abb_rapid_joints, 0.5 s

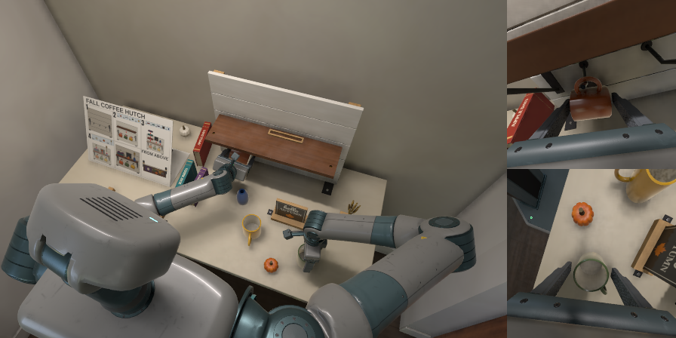R joints 76 41 -125 114 57 -56 -17, 446 -233 56, 0 0 -100, 97 24 0, 96. L joints 27 19 -52 86 -22 -57 59, 752 143 103, 87 8 -49, 0 -99 -15, 98. Torso joints 845. Base. Camera 13 -217 1200, 52 22 -83, 36 -93 -2
T_ROB_R: MoveAbsJ [76.0,41.0,-125.2,113.5,57.5,-55.9,-17.4], vmax, fine, tool0;
T_ROB_R: g_MoveTo 96.3;
T_ROB_L: MoveAbsJ [27.2,18.6,-51.6,85.7,-22.3,-56.6,58.6], vmax, fine, tool0;
T_ROB_L: g_MoveTo 97.8;
Set_torso [844.8];
Set_base [0.0,0.0,0.0];

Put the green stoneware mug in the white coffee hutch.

T_ROB_R: MoveAbsJ [75.8,41.0,-125.1,113.4,57.3,-55.8,-17.4], vmax, fine, tool0;
T_ROB_R: g_MoveTo 56.3;
